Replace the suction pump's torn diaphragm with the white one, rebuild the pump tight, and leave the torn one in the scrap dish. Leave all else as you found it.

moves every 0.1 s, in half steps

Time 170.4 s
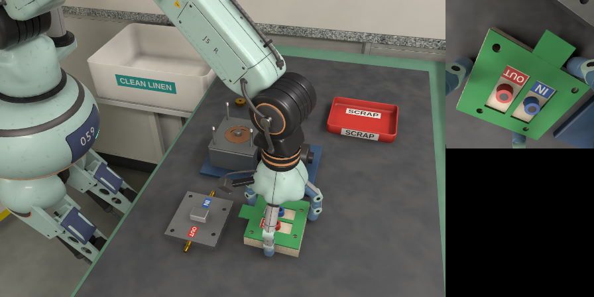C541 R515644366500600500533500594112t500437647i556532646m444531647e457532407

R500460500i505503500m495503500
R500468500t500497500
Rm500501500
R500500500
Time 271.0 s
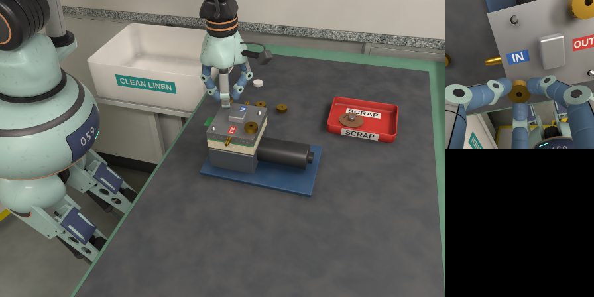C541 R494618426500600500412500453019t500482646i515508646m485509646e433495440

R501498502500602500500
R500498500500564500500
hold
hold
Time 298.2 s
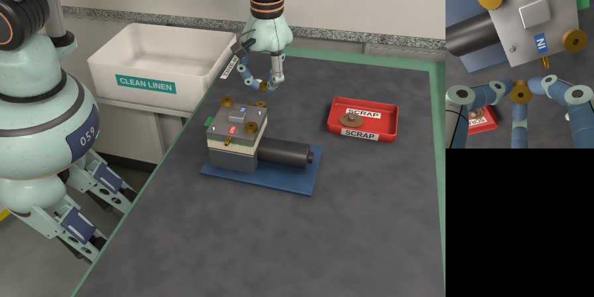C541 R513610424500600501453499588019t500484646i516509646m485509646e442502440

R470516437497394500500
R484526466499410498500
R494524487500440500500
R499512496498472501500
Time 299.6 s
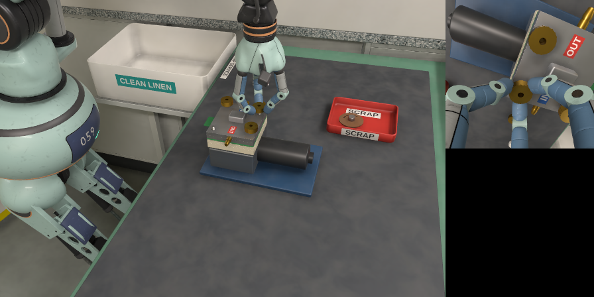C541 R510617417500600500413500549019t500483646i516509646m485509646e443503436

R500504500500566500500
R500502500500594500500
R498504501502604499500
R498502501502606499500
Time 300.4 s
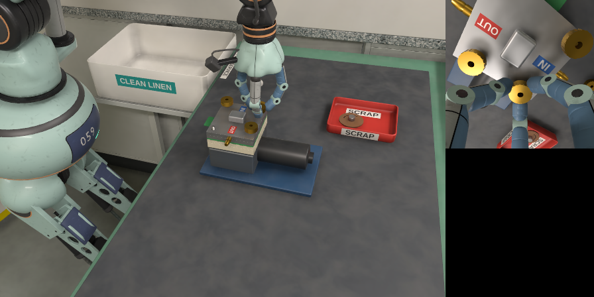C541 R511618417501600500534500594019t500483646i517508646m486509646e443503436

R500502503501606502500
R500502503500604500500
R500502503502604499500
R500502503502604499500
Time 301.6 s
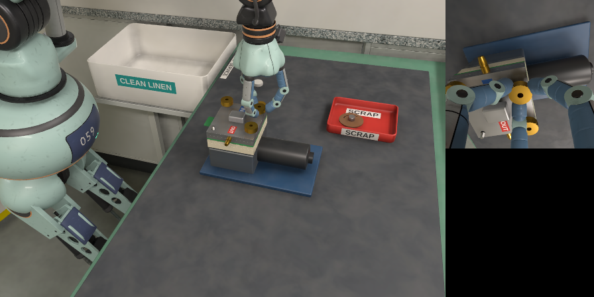C541 R510618417500600500540500408019t500483646i515509646m485508646e443503436

R503502500500606500500
R502502499502604499500
R502502499502604499500
R503502500500606500500m516485489
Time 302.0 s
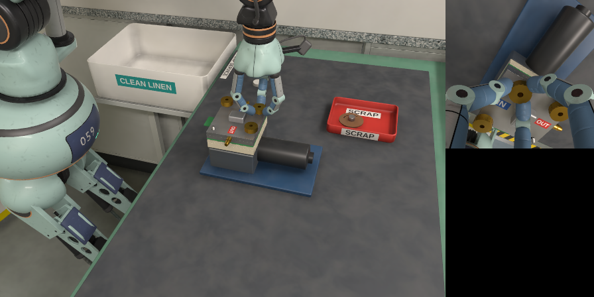C541 R510618417499600500462500407019t500483647i517508646m488511645e443503436

R503502500499604498500
R502500499499606498500
R502502499500606500500
R502502499500604500500
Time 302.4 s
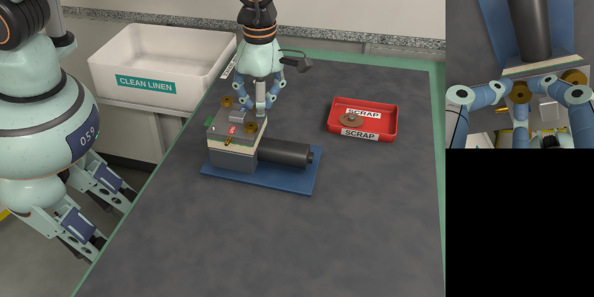C541 R510618417500600500412500453019t500483646i516509646m486510646e444503436

R500500500500596500500
R500500500500556500500i481490489m516485489
hold
hold
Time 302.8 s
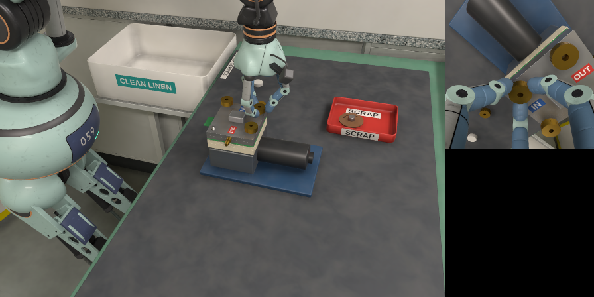C541 R510618417500600500400500506019t500483647i516509646m486509646e443503436

Ri482490490m516487490
R500496500500498500500t500508497i491495496m508494496
R499492498500488500500t500499500i501500500m500501500
R497488500500450500500t500498500i502501500m498501500
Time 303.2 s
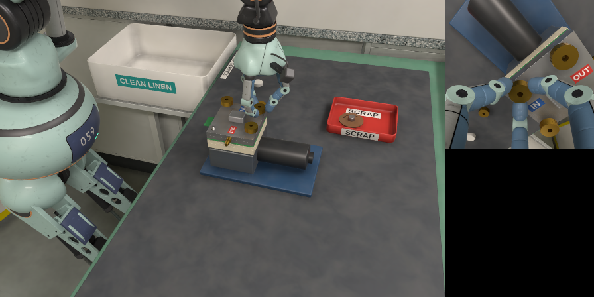C541 R510617417500600500400500502021t500482647i516510646m484509647e443503436

R498486501500412500500t500496499i504502499m497502499
R500490500500394500500t500497499
R500498500500388500500t500497500i502501500
R500500500500390500500m498501501
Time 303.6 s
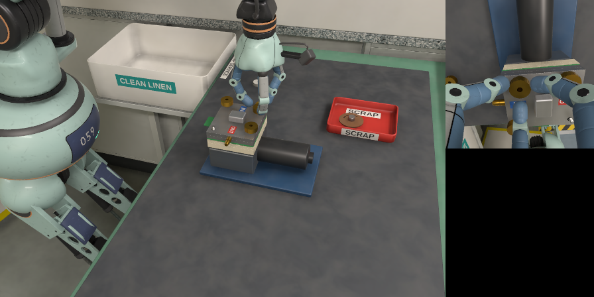C541 R510615417500600500425500434028t500478646i519511645m482511646e442502436

R500500500500392500500
R500500500500390500500i500500501
R500502500500390500500m499500500
R500500500500390500500
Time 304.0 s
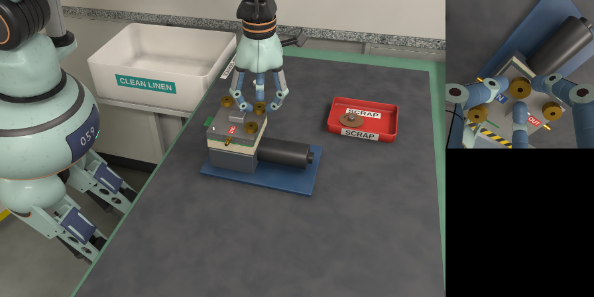C541 R510615417500600500499500400030t500477647i520512646m480512647e442502436

R500500500500392500500
R500500500499388498500
R500500500497388500500
R500500500498390501500i501500500
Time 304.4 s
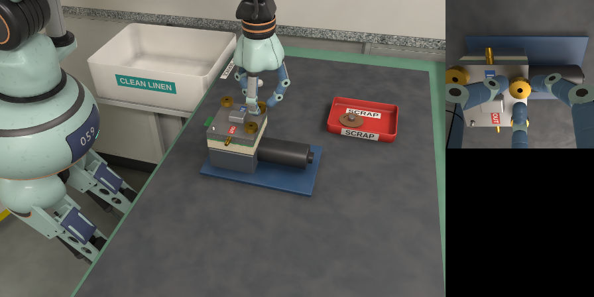C541 R510615417500600500573499432030t500477647i520511647m480512646e442502436

R500500500500390500500
R500500500500390500500
R500500500498390501500
R500500500498388501500
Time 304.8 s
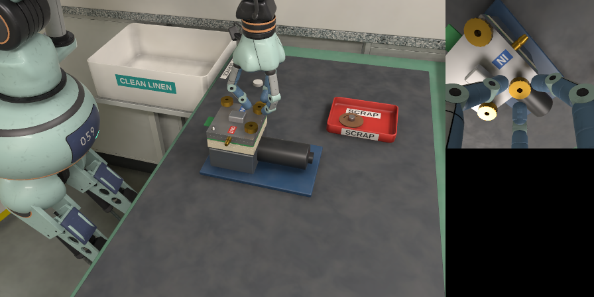C541 R510615417500600500600500498030t500477647i521511647m480512646e442502436

R500500500500390500500
R500500500500390500500
R500500500500390500500
R500500500498390501500
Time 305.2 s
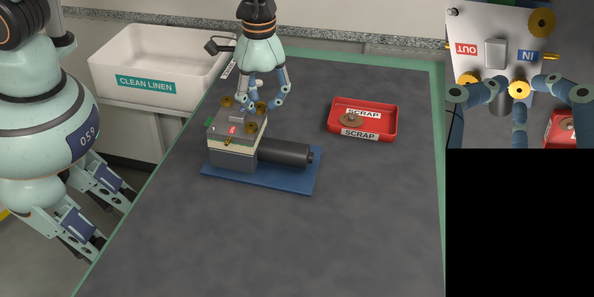C541 R510615417500600500561500580031t500477647i521512647m480512646e442502436

R500500500498392501500
R500500500500388500500
R500500500500388500500
R500500500500390500500
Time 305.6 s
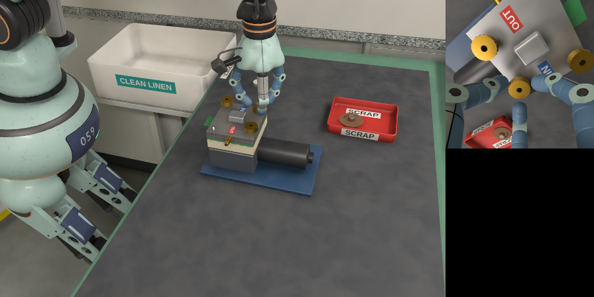C541 R510615417500600500482500598031t500477647i521512647m480512646e442502436

R500502500500390500500
R500508500499390498500
R500514500499398498500
R500510500500436500500
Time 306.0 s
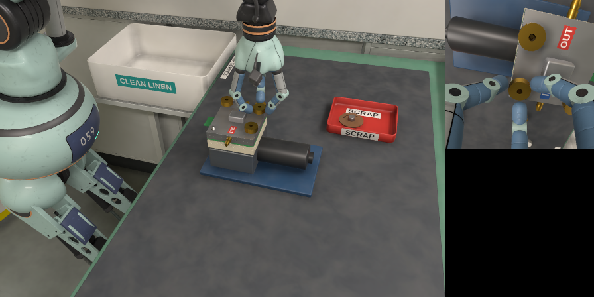C541 R510617417500600500416500555029t500477647i519511646m480512646e443503436

Ri502501501
hold
Ri502502501
Rt500506500i497499501m504498500
hold
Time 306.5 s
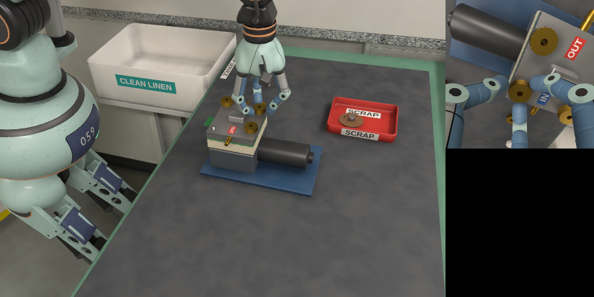C541 R510617417500600500411500546028t500478647i519510646m480511646e443503436

R500500500500502500500t500506500i496498500m504498500
R500500500500504500500t500501500i495498500m504497500
R498502501500512500500t500500499i499500499m504497500
R498502501500550500500t500506498i494497498m504497498
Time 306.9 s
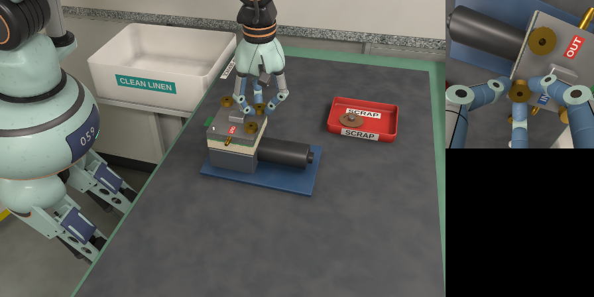C541 R510617417500600500414500550022t500481647i517509647m484509647e443503436

R500500500500588500500t500513494i487494493m511494493
R500500500500608500500t500519491i479493489m517489488
R500502500500612500500t500519491i478493488m519487488
R498500501502610499500t500517491i479491488m518487488
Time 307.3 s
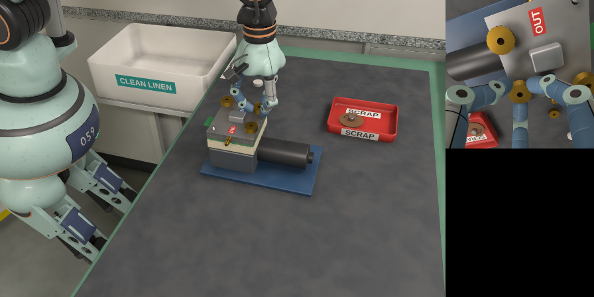C541 R510617417500600500470500595019t500483647i516508646m485510646e443503436

R498500501502610499500m518487489
R498500501501610502500t500517492
R501498502501610502500
R501500502500610500500
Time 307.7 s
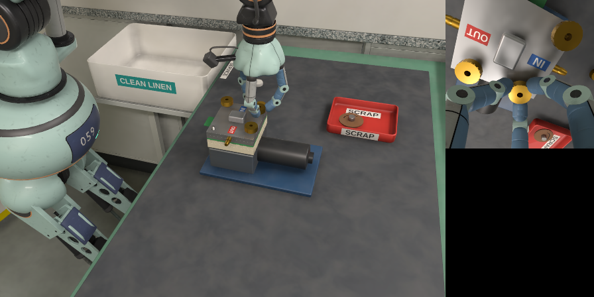C541 R510617417500600500551500586019t500483647i515508646m485509646e443503436

R500500500500610500500
R500498500502610499500
R501500502502610499500
R500500500500610500500
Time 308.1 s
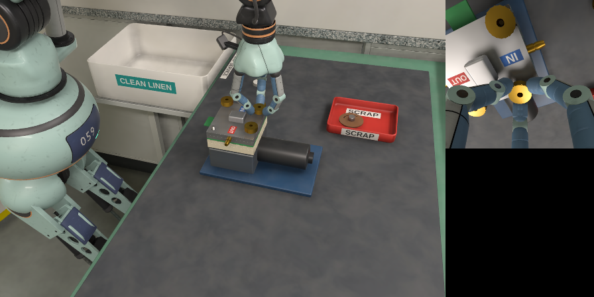C541 R510617417500600500598500520019t500483647i515508646m485509646e443503436

R500498500500610500500
R500498500500612500500
R500500500502610499500
R500500500502608499500
